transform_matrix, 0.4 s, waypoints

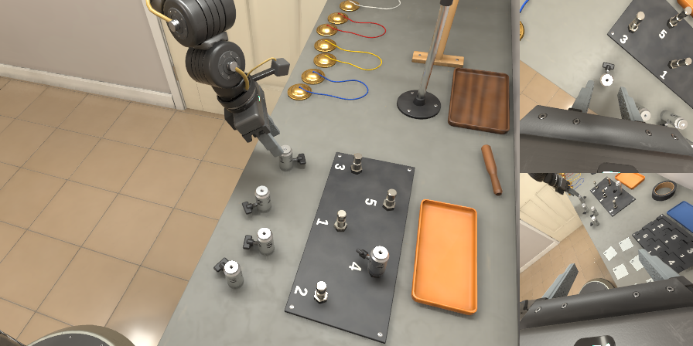R 516 8 259, 1 77 -64, 97 -17 -19, 110. L 424 637 83, 33 23 -92, 57 -82 1, 44. Camera 718 159 658, -37 52 -77, 87 49 -9
right matrix: 0.254 0.967 0.009 0.516 0.617 -0.169 0.768 0.008 0.745 -0.189 -0.640 0.259; gripper: 0.110
left matrix: 0.749 0.573 0.331 0.424 0.527 -0.819 0.225 0.637 0.401 0.006 -0.916 0.083; gripper: 0.044

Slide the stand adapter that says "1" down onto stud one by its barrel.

right matrix: 0.254 0.967 0.009 0.517 0.617 -0.169 0.768 0.008 0.745 -0.190 -0.640 0.259
left matrix: 0.750 0.573 0.331 0.443 0.527 -0.820 0.225 0.650 0.400 0.005 -0.916 0.029
